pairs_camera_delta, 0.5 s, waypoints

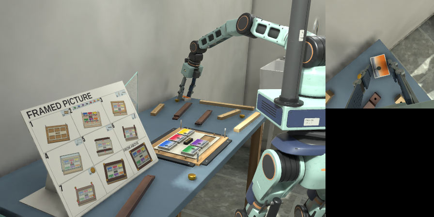R 120 -74 1937, -21 84 50, 81 -14 57, 50. Base. Camera 516, 2 -96 -29

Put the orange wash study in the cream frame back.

position x=+0 y=-1 z=+0 grip=-15 | base forward=+0 left=+0 turn_left=+0.0
